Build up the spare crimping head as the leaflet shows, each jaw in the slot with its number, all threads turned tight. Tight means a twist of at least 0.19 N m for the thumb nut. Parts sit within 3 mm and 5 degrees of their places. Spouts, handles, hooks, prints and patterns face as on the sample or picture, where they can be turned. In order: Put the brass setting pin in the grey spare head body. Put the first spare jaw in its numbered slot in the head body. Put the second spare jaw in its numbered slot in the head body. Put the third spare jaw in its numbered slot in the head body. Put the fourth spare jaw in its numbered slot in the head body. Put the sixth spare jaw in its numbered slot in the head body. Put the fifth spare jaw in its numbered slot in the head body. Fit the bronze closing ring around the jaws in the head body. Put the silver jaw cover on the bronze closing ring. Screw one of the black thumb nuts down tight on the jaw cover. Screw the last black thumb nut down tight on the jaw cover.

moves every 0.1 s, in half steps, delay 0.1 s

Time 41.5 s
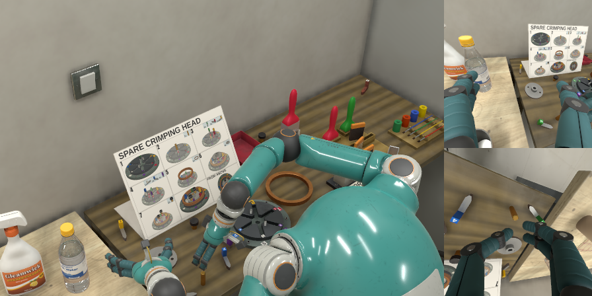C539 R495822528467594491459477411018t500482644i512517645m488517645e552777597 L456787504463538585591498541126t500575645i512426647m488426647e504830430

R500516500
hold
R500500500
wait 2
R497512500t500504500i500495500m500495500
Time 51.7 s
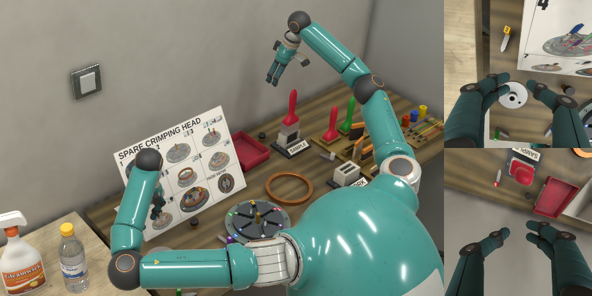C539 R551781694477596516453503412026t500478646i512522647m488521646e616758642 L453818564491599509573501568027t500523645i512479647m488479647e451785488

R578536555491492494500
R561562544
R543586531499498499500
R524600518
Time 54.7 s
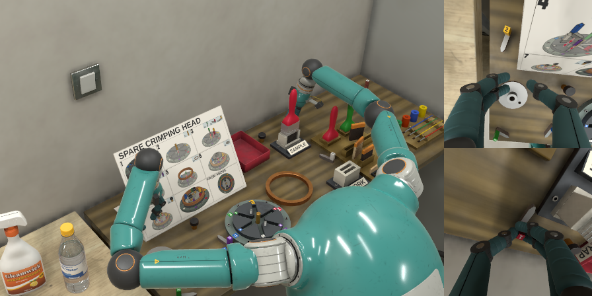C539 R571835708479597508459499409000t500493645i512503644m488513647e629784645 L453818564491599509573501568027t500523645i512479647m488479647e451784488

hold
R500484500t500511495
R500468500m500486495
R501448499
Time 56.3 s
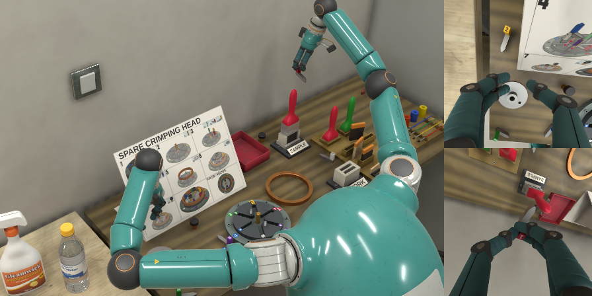C539 R572771696479597512448500415000t500493645i512502644m488513647e624754641 L453818563491599509573501568027t500523645i512479647m488479647e451784488

R478494408500538506500e552506498
R471506390500542506500e557498491
R470518380500544508500t500510496m500485494
R468526376499542510500
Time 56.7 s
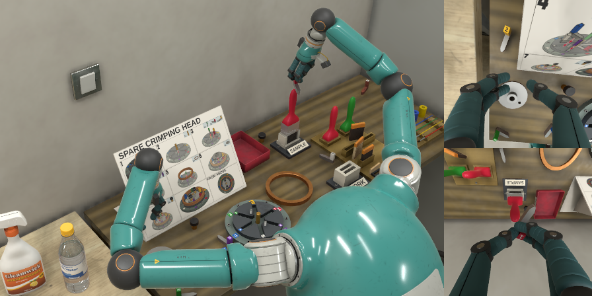C539 R567771675481596520425499434000t500493645i512502644m488513647e637755641 L453818564491599509573501568027t500523645i512479647m488479647e451784488

R468534378497542508500
R468542381499542507500
R467550383494540503500e480488500
R469556390492538500500e463482500
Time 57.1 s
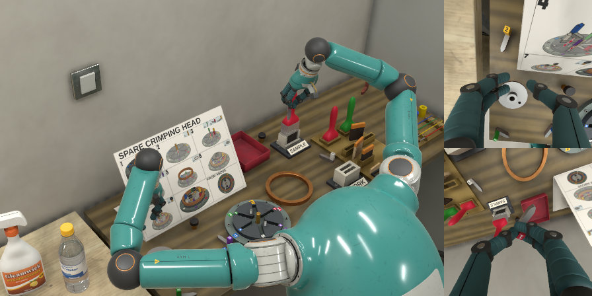C539 R561779648483595526408494460000t500493646i512502644m488513647e639755641 L453818564491599509573501568027t500523645i512479647m488479647e451784488

R469564393490538499500e448492504
R470572397490538499500e438502506
R473574400492536497500
R474574401493536496500
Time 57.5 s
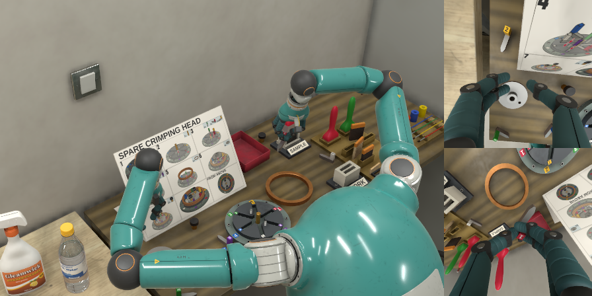C539 R556794625492597524401494488000t500493646i512502644m488513647e629753641 L453818564491599509573501568027t500523645i512479647m488479647e451784488

R473574403494536497500
R473578403494536497500
R474572410496536496500
R479564419499536496500
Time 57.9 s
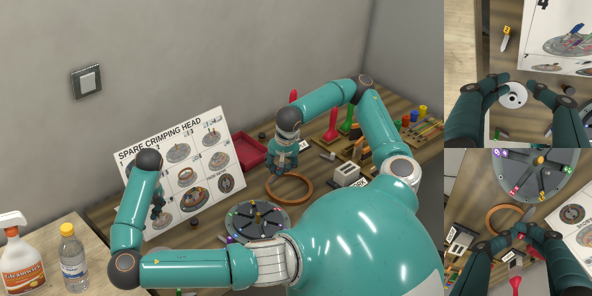C539 R551808606500597522401497511000t500493646i512502644m488513647e609757640 L453818564491599509573501568027t500523645i512479647m488479647e451784488

R484560442499526499500
R490558462
R496546482
R499534493
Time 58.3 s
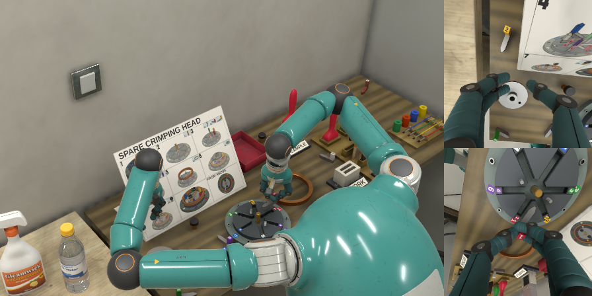C539 R548822592506598521404500529000t500493646i512502644m488513647e593763637 L453818564491599509573501568027t500523645i512479647m488479647e451784488

R500520500
R500508500500502500500
R500500500
hold
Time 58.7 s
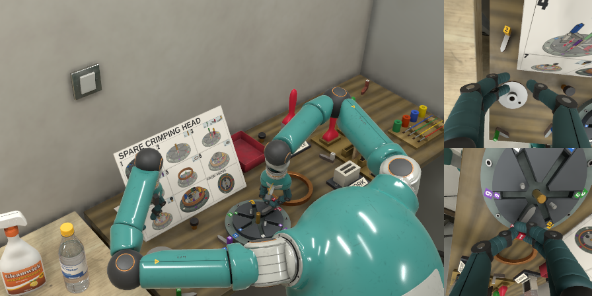C539 R548827592506598521405500530000t500493646i512502644m488513647e592766637 L453818564491599509573501568027t500523645i512479647m488479647e451784488

hold
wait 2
R497502497499498501500
R493504496497498503500
R493506496499498504500
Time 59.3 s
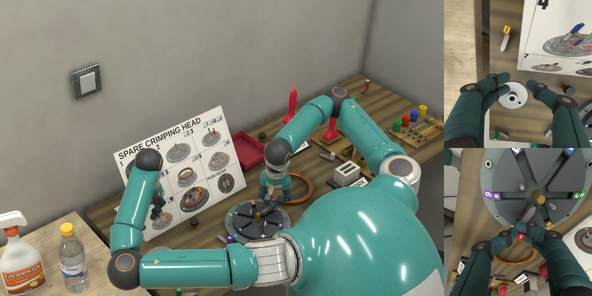C539 R548827591506598521404499530000t500493646i512502644m488513647e592766637 L453818564491599509573501568027t500523645i512479647m488479647e451784488

R496506496t500510495m500484493
R497508497e499496499
R499510499
R500512500499500501500
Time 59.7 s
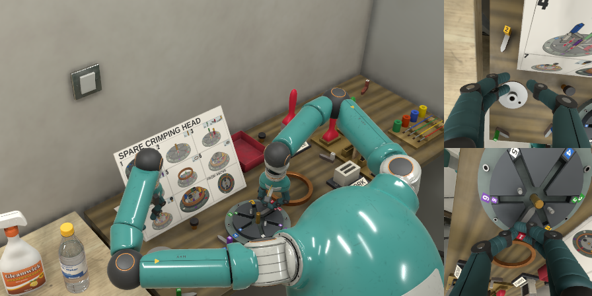C539 R546828591504598520404498529000t500493645i512502644m488513647e592767636 L453818564491599509573501568027t500523645i512479647m488479647e451784488

R503514500
R500510500
R500510500
R500510500
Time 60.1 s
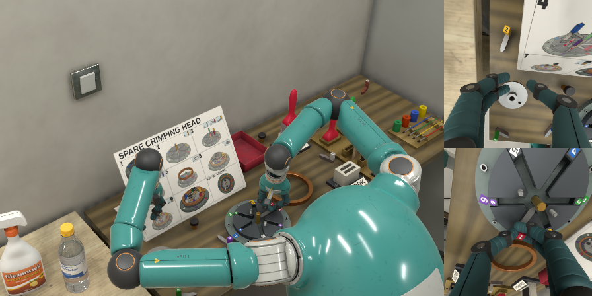C539 R546831591503598519404497529000t500493645i512502644m488513647e592768637 L453818564491599509573501568027t500523645i512479647m488479647e452783488

R500508500
hold
hold
Rt500506497i500498499m500491496 L500482500e499484501
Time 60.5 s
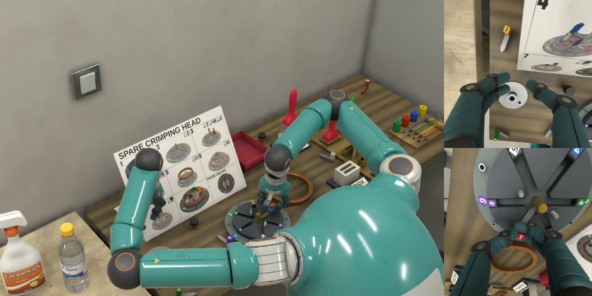C539 R547832591503598520404497529000t500493645i512502644m488513647e592769637 L453818564491599509573501568027t500523645i512479647m488479647e452783488

Rt500501500i500499500m500498500 L497462500e499466501
Rt500499500i500501500m500501500 L487446496500498500500e500454497
Rt500498500i500503500m500502500 L475438489500494497500e501456493
R500500500t500496500i500504500m500503500e500496500 L459446482499484487500e507462490
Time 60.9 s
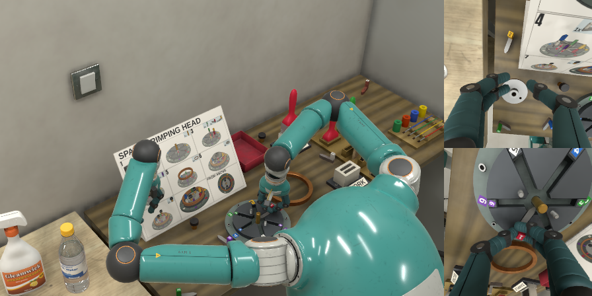C539 R546832591503598520404497529000t500491646i512503644m488514647e592769637 L451809563491599509572500569027t500523645i512479647m488479647e451777488

R500494500t500492500i500508501m500506500 L445456479499476482500e503466489
R500486500t500487500i500514502m500511499e503490500 L433462476497472480500e503474494
R501480499499498499500t500490500i500514502m500506499e503490500 L429470475496472479500e503482508
R504466501499490499500m500501500e504490499 L431478485494472477500e500484523
